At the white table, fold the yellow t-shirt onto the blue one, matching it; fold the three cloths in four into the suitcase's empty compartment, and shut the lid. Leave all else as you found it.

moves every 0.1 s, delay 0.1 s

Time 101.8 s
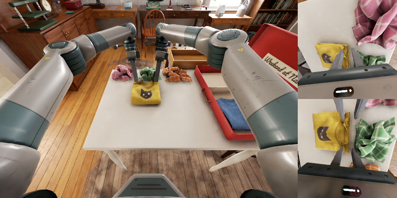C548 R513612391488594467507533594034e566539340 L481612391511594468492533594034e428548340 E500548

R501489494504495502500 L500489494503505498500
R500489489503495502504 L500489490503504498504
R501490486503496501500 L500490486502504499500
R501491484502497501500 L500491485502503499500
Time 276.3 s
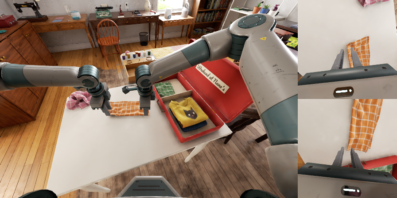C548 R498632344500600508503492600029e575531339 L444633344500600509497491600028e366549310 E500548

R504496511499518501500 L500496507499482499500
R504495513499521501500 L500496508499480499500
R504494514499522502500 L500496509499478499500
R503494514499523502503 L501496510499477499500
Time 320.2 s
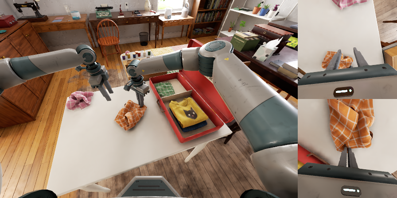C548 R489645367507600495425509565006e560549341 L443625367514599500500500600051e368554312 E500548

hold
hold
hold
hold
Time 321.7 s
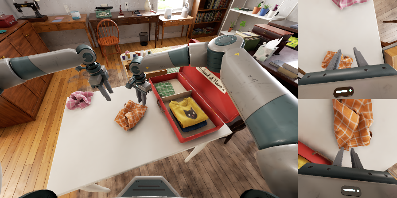C548 R491638365503600498425504566027e566544341 L443625367514599500500500600051e368554312 E500548

R506495495
R504497497501500501500
hold
hold
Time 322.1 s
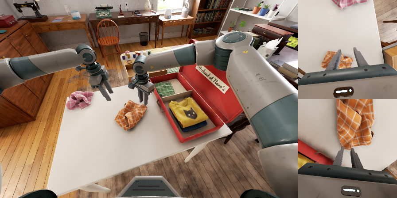C548 R493636364500600500425500566027e570542341 L443625367514599500500500600051e368554312 E500548

hold
hold
R500499500500502500500
R500499500500505500497
R500499500500509500500
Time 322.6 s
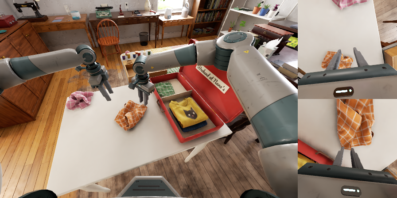C548 R493636364500600500425500566027e571542341 L443625367514599500500500600051e368554312 E500548

R500500499499513500500
R500500499499517500500e496498500
R500501499499520500495
R500501499500522500500
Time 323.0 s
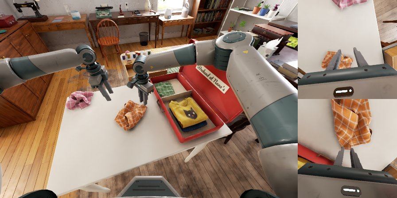C548 R493637364500600499433501575024e570542341 L443625367514599500500500600051e368554312 E500548

R500502499499522499500
R501503500499522499500
R501503500499522500495
R501504500500523500500
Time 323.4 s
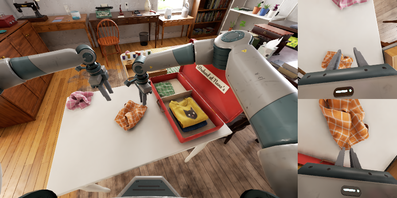C548 R493637364501600498456502590014e569542341 L443625367514599500500500600051e368554312 E500548

R500504499500523500500
R500505499499523500500
R500506499499522500496
R501507499499521500500
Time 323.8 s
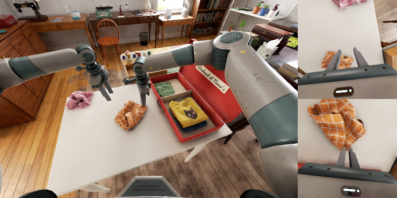C548 R493639365500600497479503598010e568543341 L443625367514599500500500600051e368554312 E500548

R501508499500519499500
R501509499500513500500
R501511499500507500500
R501511499
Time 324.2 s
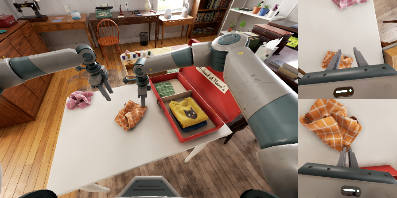C548 R493642364500600497497503600010e568544341 L443625367514599500500500600051e368554312 E500548

R501509499500501500500
hold
R501502499
hold
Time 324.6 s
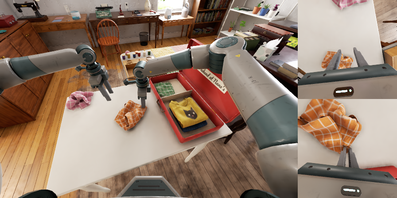C548 R493645364500600496500504600010e568546341 L443625367514599500500500600051e368554312 E500548

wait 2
R501500498500500500504
R501500497500500500509
R501500496
R501500496500500500505
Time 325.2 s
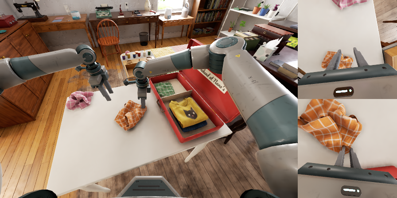C548 R493645364500600497500503600019e568546341 L443625367514599500500500600051e368554312 E500548

R501500495
R501500495500500500503
R501500495
R501500496
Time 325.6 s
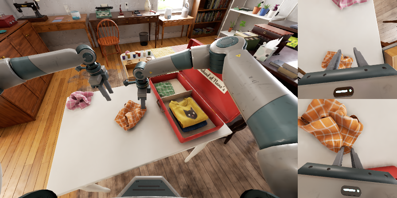C548 R493645363500600497500503600027e568545341 L443625367514599500500500600051e368554312 E500548

R501500496501500500500
R501501497503500500500
hold
hold
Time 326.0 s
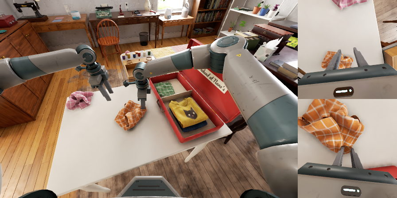C548 R493645362500600498500502600027e568545341 L443625367514599500500500600051e368554312 E500548

hold
hold
R501500499
R501500500500500500494
hold
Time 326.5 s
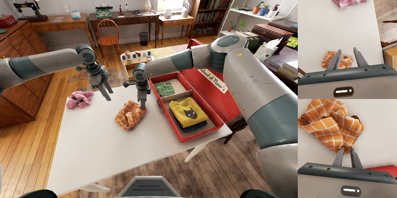C548 R493645363500600500500500600027e568545341 L443625367514599500500500600051e368554312 E500548

R501500501500500500494
R501500501
R501500501500500500496
R501500501
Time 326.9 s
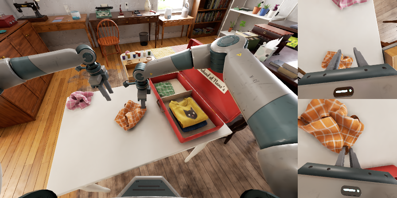C548 R493645363500600500500500600017e568545341 L443625367514599500500500600051e368554312 E500548

R501500501500500500496
R501500502
R501500502500500500497
hold
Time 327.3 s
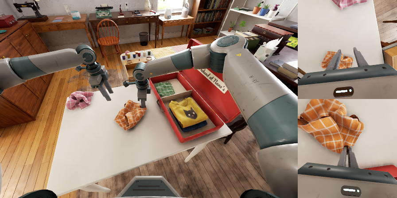C548 R493645364500600500500500600002e568545341 L443625367514599500500500600051e368554312 E500548

R500500501500500500505
R500500501
hold
R501500500
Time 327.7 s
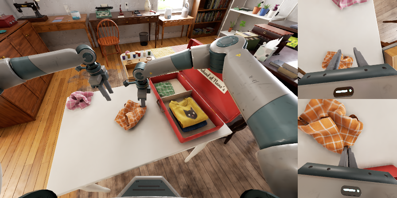C548 R493645364500600499500501600004e568545341 L443625367514599500500500600051e368554312 E500548

R501500500501500500495
hold
R501500499
hold
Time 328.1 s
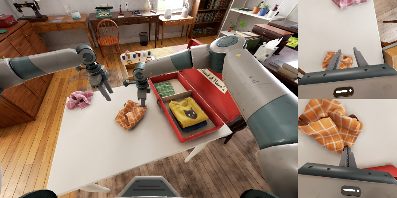C548 R493645364500600500500500600002e568545341 L443625367514599500500500600051e368554312 E500548

hold
R501496501500501500500
R502492502500503500500
R502484505500506501500
R502477506500508501500
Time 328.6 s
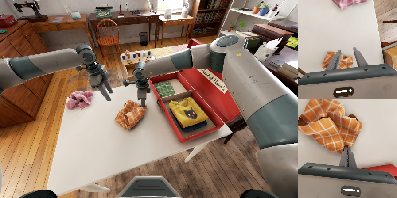C548 R493644365501600500501500600002e568544341 L443625367514599500500500600051e368554312 E500548

R503471509500511500500e502483498
R504467510500513500500e501480498
R504465512500515500500
R505465512500517500500
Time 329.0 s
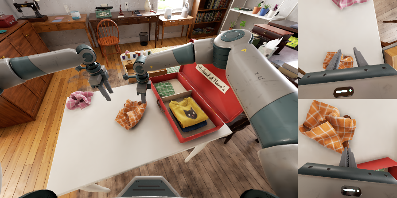C548 R493635368500600500513500599002e569538340 L443625367514599500500500600051e368554312 E500548

R506464514500518500500
R506465514500519500500
R506464514500519500500
R507465514500519500500
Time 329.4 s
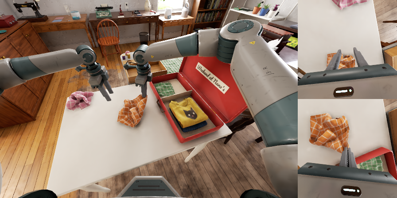C548 R495625372500600500533500595002e570532339 L443625367514599500500500600051e368554312 E500548

R507465515500519500500
R508466515500519500500
R507469514501518500500
R507472513501516500500
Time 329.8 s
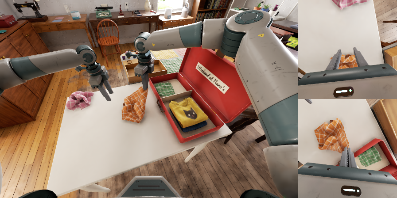C548 R497614377500600500551500586002e570527338 L443625367514599500500500600051e368554312 E500548

R506478510500513500500
R505483508500510500500
R503489504
R502494502
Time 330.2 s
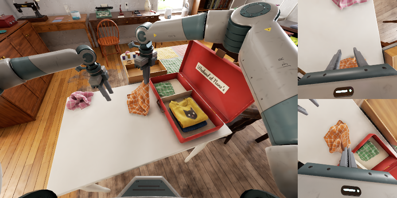C548 R498608381500600500562500578002e571524337 L443625367514599500500500600051e368554312 E500548

hold
hold
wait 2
R502500499500500501500 L505500501500500501497
R503501499500501502500 L509501503
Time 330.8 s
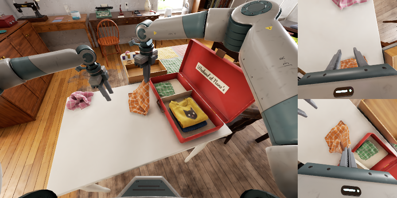C548 R499607381500600500564500577002e570524337 L443625367514599500500500600051e368554312 E500548

R505504499500501504500 L516502506500500502500
R507505500500502505500 L522504508500500503493e522499519
R509507500500502507500 L527505510501500504500
R510508501500503508500 L531506513501500505496
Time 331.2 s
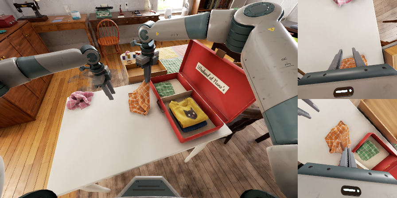C548 R500608382496600500565503576002e575525337 L447626369512599500500500600041e374554317 E500548

R510509500500503508500 L534507514500500505500
R510510501499503509500 L535507514500500505496
R510510500499503509500 L536507514500500505500
R510510500499503509500 L535507514501500505497
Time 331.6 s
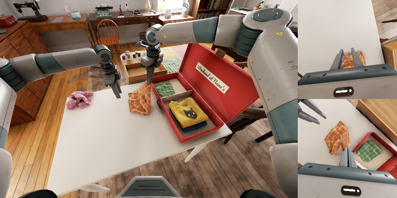C548 R502611382489599500567508574002e581528337 L456628373508600500500500600033e382554324 E500548

R509508500500503508500 L533506514501500505500
R508508500500503507500 L529506512501500504500
R506506500500502506500 L524504509500500503500
R505504500500502504500 L518503506500500502500e524498511
